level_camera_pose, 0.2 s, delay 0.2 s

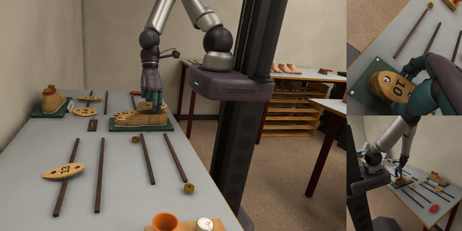R -45 289 858, -4 97 23, 27 24 -93, 46, tips 15 16 124, 23 76 126, 6 76 125, -10 42 56, -22 41 51. Base. Camera 378, 3 35 93, 100 -10 0
R489572465496597523527524407046t500500500i500500500m500500500r500500500l500500500 B500500500

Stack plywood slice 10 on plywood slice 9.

R489573465498599513528513405031t501519497i499491499m501491497
